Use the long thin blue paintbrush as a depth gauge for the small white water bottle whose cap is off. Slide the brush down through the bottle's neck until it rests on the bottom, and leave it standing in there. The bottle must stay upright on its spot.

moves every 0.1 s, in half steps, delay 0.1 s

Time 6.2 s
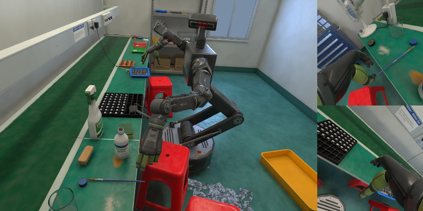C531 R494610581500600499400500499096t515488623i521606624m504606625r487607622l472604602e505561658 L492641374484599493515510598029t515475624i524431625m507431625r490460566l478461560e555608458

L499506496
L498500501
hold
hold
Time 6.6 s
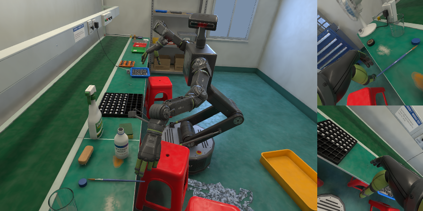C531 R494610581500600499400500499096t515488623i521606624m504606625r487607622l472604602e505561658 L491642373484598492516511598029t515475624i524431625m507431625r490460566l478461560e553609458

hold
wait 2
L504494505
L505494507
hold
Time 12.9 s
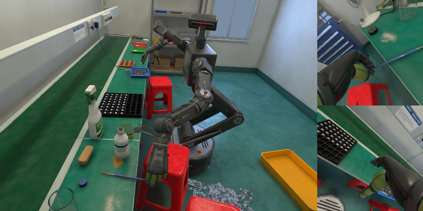C531 R494610581500600499400500499096t515488623i521606624m504606625r487607622l472604602e505561658 L500660372487599491509510599000t515461624i523447625m506448625r490459561l479460555e562612457

L503508503t500497499i500501500
L501502502
L501500502
hold
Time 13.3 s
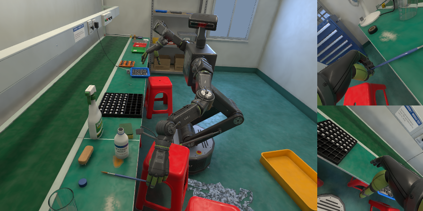C531 R494610581500600499400500499096t515488623i521606624m504606625r487607622l472604602e505561658 L500662372485599491509510599000t515459624i523447625m506448625r490459561l479460555e563612457

Li500502500
hold
hold
Lt500502500i500498499m500497500r500500501l500500501
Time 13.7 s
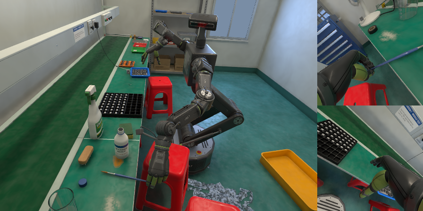C531 R494610581500600499400500499096t515488623i521606624m504606625r487607622l472604602e505561658 L500662372486599491509510599000t515459624i524448626m506448624r490459561l479460555e563612457

Lt500508501i501492500m500492501r500500502l500501503
Lt500511501i500488500m500488501l500502503
Lt500510501i500489501r500500502l501501503
Lm500494500r500500502l500500502
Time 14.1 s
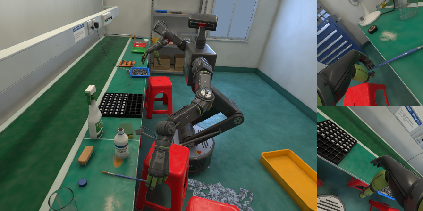C531 R494610581500600499400500499096t515488623i521606624m504606625r487607622l472604602e505561658 L500662372486599491509510599016t515469625i524438625m506437625r490459563l479461558e563612457

Li500498500r500500502
Lr500500502l500500501
hold
L498496505500502500500r500501501
L491494506500504500500
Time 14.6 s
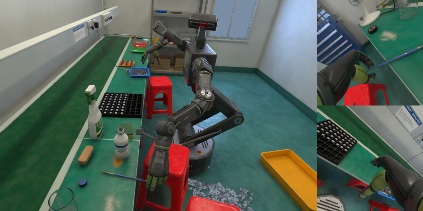C531 R494610581500600499400500499096t515488623i521606624m504606625r487607622l472604602e505561658 L500662372486599491510510599021t515471625i524436625m506435625r490459566l479461560e563612457

L479490506503508501500
L467488509504510500500
L464488512504510499500
L470490510502510499500
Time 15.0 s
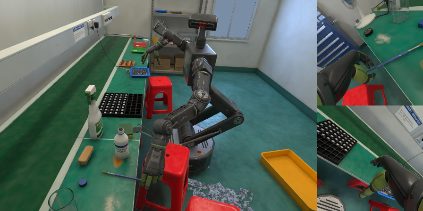C531 R494610581500600499400500499096t515488623i521606624m504606625r487607622l472604602e505561658 L494660373485599495516508598021t515471625i524436625m506435625r490460566l479461560e555614459

L481492507
L493494505500502500500
hold
hold
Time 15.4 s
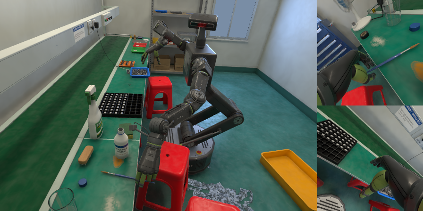C531 R494610581500600499400500499096t515488623i521606624m504606625r487607622l472604602e505561658 L491659374485599496519507598021t515471625i524436625m506435625r490460566l479461560e552614459

hold
Lt500494500i500505500m500505500
L501494502
Lt500494500i500505500m500505500
Lt500494500i500505500m500505500
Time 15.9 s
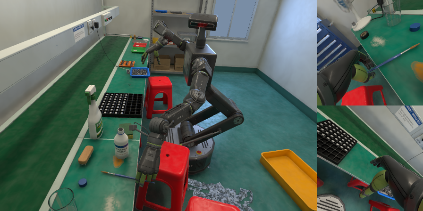C531 R494610581500600499400500499096t515488623i521606624m504606625r487607622l472604602e505561658 L491659374485599496519507598010t515465625i524441625m506440625r490460566l479461560e552614459

Lt500495500i500505500m500505500
Lt500494500i500506500m500505500
Lt500494500i500506500m500505500
Lt500497499i500502499m500501499
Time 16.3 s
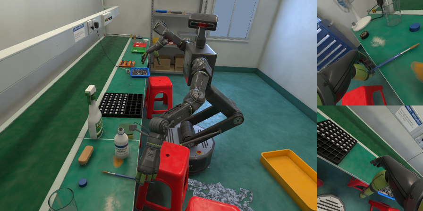C531 R494610581500600499400500499096t515488623i521606624m504606625r487607622l472604602e505561658 L491659374485599496519507598003t515462626i524445626m506444626r490460566l479461560e552614459

Lt500493497i499503498m500502498r500500499l500500499
L501498504r500500497l501500498
Lt501493498l501500497
Lr500500497
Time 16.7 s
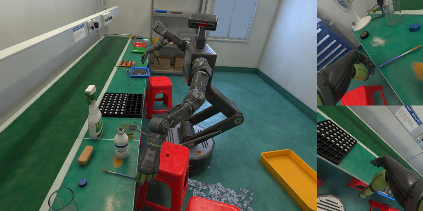C531 R494610581500600499400500499096t515488623i521606624m504606625r487607622l472604602e505561658 L491659374485599496519507598002t515461625i524445625m507444625r490460564l479461558e552614459

hold
Lr500499498l500499499
hold
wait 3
L501494504
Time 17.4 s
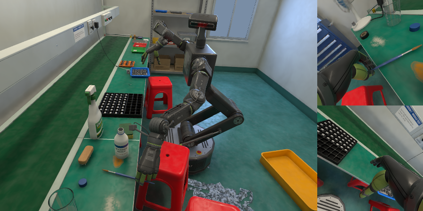C531 R494610581500600499400500499096t515488623i521606624m504606625r487607622l472604602e505561658 L491659374485599496519507598002t515461625i524445625m507444625r490459561l479460556e552614459

L501488504
L501480504500500494500
L500472504497502488500
L496468506495502483500
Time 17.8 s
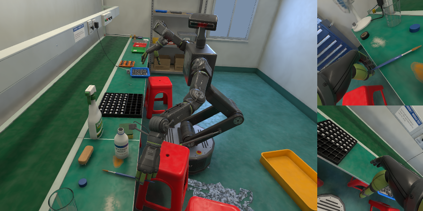C531 R494610581500600499400500499096t515488623i521606624m504606625r487607622l472604602e505561658 L491656374488599495519507598002t515461625i524445626m507444625r490459561l479460556e550613460

L497464503495500476500
L495464504496500478500
L496472506496500484500
L502484506
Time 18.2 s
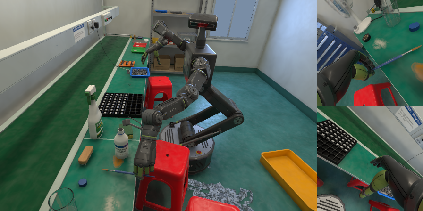C531 R494610581500600499400500499096t515488623i521606624m504606625r487607622l472604602e505561658 L491650374503600492521507598002t515461625i524445626m507444625r490459561l479460556e540607463

L503492503499500496500
hold
hold
hold
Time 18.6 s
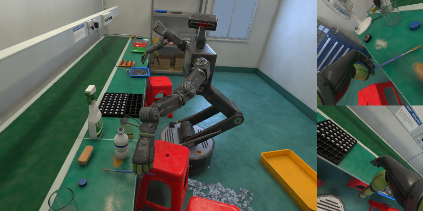C531 R494610581500600499400500499096t515488623i521606624m504606625r487607622l472604602e505561658 L491649374506599492521507598002t515461625i524445626m507444625r490459561l479460556e539606464

L503484501494504496500
L501472497489510489500
L499460496485514484500
L495454498479518480500
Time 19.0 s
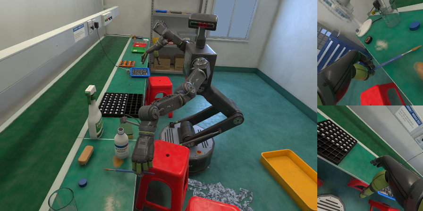C531 R494610581500600499400500499096t515488623i521606624m504606625r487607622l472604602e505561658 L491645373511598486526511596002t515461625i524445626m507444625r490459561l479460556e539606463

L495452498478518478500
L497452499478518478500
L494452502478520478500
L493456505478520477500
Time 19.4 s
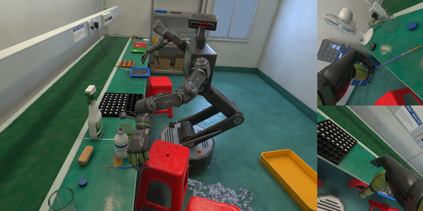C531 R494610581500600499400500499096t515488623i521606624m504606625r487607622l472604602e505561658 L490635371523592468541520589002t515461625i524445626m507444625r490459561l479460556e543606462

L490460508478520477500
L487464512477520479500
L488468513477518479500
L489468515478518478500
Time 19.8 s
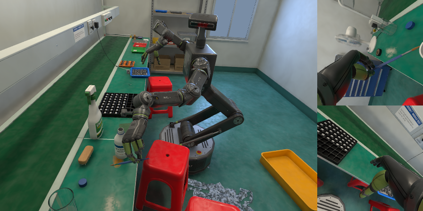C531 R494610581500600499400500499096t515488623i521606624m504606625r487607622l472604602e505561658 L487627372532580449558526577002t515461625i524445626m507444625r490459561l479460556e547607460

L487470520478520478500e520496490
L485472521478520478500e523496493
L486476523478518478500e517496493
L484476524478518478500
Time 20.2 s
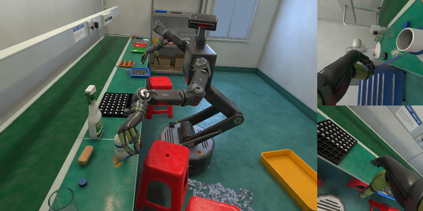C531 R494610581500600499400500499096t515488623i521606624m504606625r487607622l472604602e505561658 L484621375536564432573526563002t515461625i524445625m507444625r490459561l479460556e551607459

L483476526478520478500
L479476528478520477500
L477474529478518477500
L478470530478518478500
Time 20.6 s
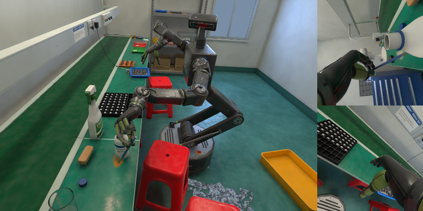C531 R494610581500600499400500499096t515488623i521606624m504606625r487607622l472604602e505561658 L479615381534543416586521546002t515461625i524445625m507444625r490459561l479460556e554606458

L482454531481518480500
L487434531482516481500
L485416527485514484500
L482406525486514486500
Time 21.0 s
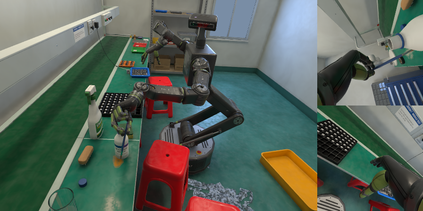C531 R494610581500600499400500499096t515488623i521606624m504606625r487607622l472604602e505561658 L475604386529527408593514534002t515461625i524445625m507444625r490459561l479460556e555605457

L479404528487512488500
L478406537487510488500
L481412549489508489500
L485422560492508490500
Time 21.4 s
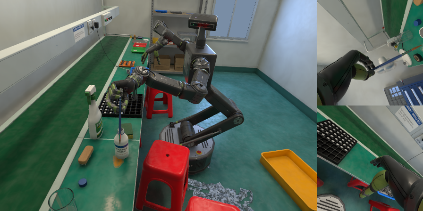C531 R494610581500600499400500499096t515488623i521606624m504606625r487607622l472604602e505561658 L470584393523516404597508525002t515461625i524445625m507444625r490459561l479460556e549602459

L491444564
L496470560497502499500
L499494546
L500506532
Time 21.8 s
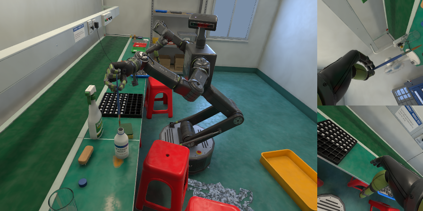C531 R494610581500600499400500499096t515488623i521606624m504606625r487607622l472604602e505561658 L468574405521512403598505521002t515461625i524445625m507444625r490459561l479460556e547601460

L501506519
L502502510
L502500506
hold
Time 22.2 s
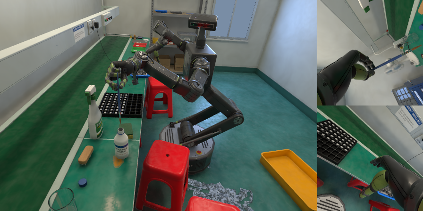C531 R494610581500600499400500499096t515488623i521606624m504606625r487607622l472604602e505561658 L468576409521512403598505522002t515461625i524445625m507444625r490459561l479460556e547602460

hold
L500510504497500499500
L499522507
L500524506497500499500
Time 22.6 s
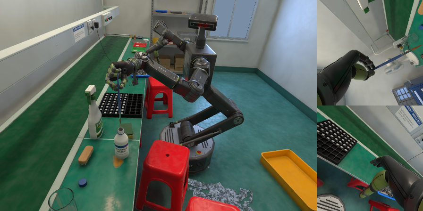C531 R494610581500600499400500499096t515488623i521606624m504606625r487607622l472604602e505561658 L467578409521511403598505521002t515461625i524445625m507444625r490459561l479460556e548603459

L501522504
L503524501
L503528501
L501540504
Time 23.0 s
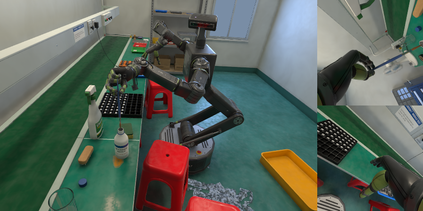C531 R494610581500600499400500499096t515488623i521606624m504606625r487607622l472604602e505561658 L467584409521510403598505521002t515461625i524445625m507444625r490459561l479460556e550604459

L501552504e519504494
L503564501e519504494
L504572500e517506495
L503574501
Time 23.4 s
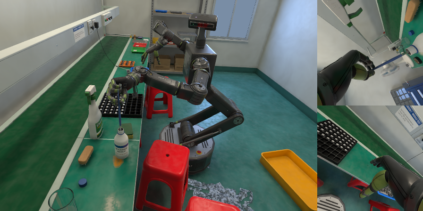C531 R494610581500600499400500499096t515488623i521606624m504606625r487607622l472604602e505561658 L467597410521510403598505521002t515461625i524445625m507444625r490459561l479460556e554605458

L503570501
L501562504
L501550504
L501538502
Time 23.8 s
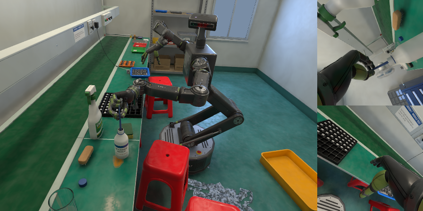C531 R494610581500600499400500499096t515488623i521606624m504606625r487607622l472604602e505561658 L467612410521511403598505521002t515461625i524445625m507444625r490459561l479460556e556608458

L503530501
L503522501
L501514502
hold
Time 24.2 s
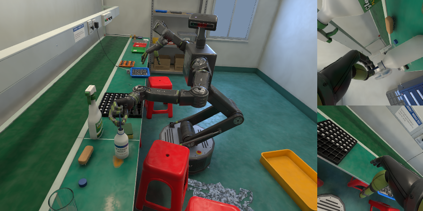C531 R494610581500600499400500499096t515488623i521606624m504606625r487607622l472604602e505561658 L467618409521511403598505521002t515461625i524445625m507444625r490459561l479460556e556609458

hold
L501500504500500500500
hold
Lt502495499i499502500m500502500l500500499
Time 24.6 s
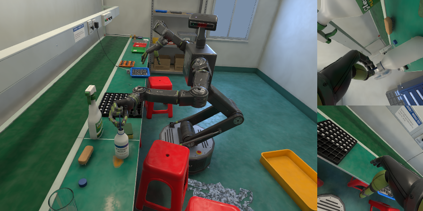C531 R494610581500600499400500499096t515488623i521606624m504606625r487607622l472604602e505561658 L467619410521510403598505522002t514461625i524445625m507444625r490459561l479460556e555609458

Lt501498500i500501500m500501500l500500499
Lt500501500i500499500m500499500l500500501
Lt500503500i500497500m500497500l500500501
Lt500505500i500494500m500495500
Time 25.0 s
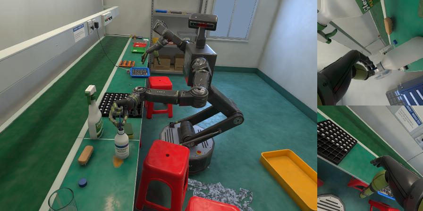C531 R494610581500600499400500499096t515488623i521606624m504606625r487607622l472604602e505561658 L467619410521511403598505522005t514463625i524443626m507443626r490459561l479460556e555609458

L503496501t501517499i500484500m500484500r500500502l500500501
Ll500500502
Lr500501503
Lt500504500m500497500r500500502l500500502
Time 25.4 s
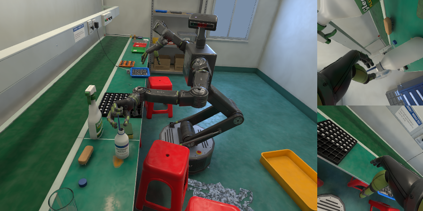C531 R494610581500600499400500499096t515488623i521606624m504606625r487607622l472604602e505561658 L467619410521511403598505521033t515477625i524429626m507428626r490459563l478460557e556609458

Lt500501500r500500502
Lr500500502
Ll501501501
hold
hold
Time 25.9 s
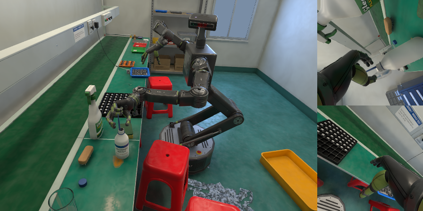C531 R494610581500600499400500499096t515488623i521606624m504606625r487607622l472604602e505561658 L467619410521511403598505522037t515479624i524427626m507427626r491460566l479461560e556609458

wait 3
L499496509
L497494520
L493486537
L490478551
L487470565
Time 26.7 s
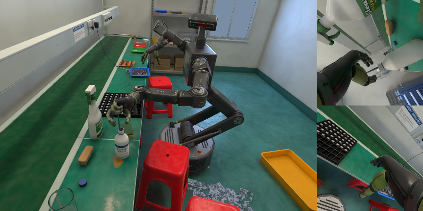C531 R494610581500600499400500499096t515488623i521606624m504606625r487607622l472604602e505561658 L466617416521511403598505521037t515479624i524427626m507427626r491460566l479461560e553610458

L486462577
L487458576
L488460567
L490468551
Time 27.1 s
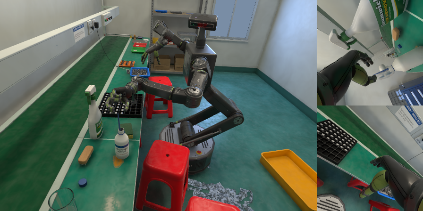C531 R494610581500600499400500499096t515488623i521606624m504606625r487607622l472604602e505561658 L462609432521511403598505521037t515479624i524427626m507427626r491460566l479461560e546611461

L494476535
L499486518
hold
hold
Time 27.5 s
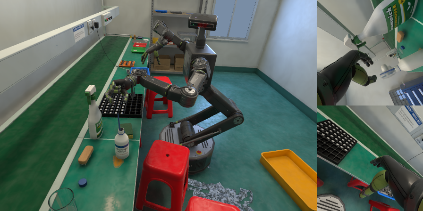C531 R494610581500600499400500499096t515488623i521606624m504606625r487607622l472604602e505561658 L461607436521511403598505522037t515479624i524427626m507427626r491460566l479461560e543612462

hold
hold
hold
hold
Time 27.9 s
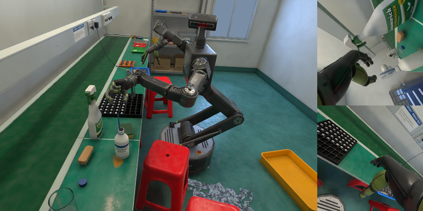C531 R494610581500600499400500499096t515488623i521606624m504606625r487607622l472604602e505561658 L461607436521511403598505522037t515479624i524427626m507427626r491460566l479461560e543612462

hold
hold
hold
hold
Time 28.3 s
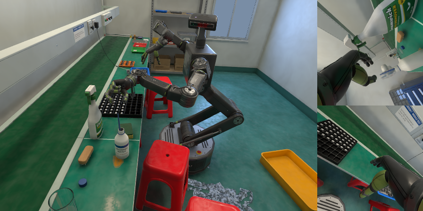C531 R494610581500600499400500499096t515488623i521606624m504606625r487607622l472604602e505561658 L461607436521511403598505522037t515479624i524427626m507427626r491460566l479461560e543612462

done
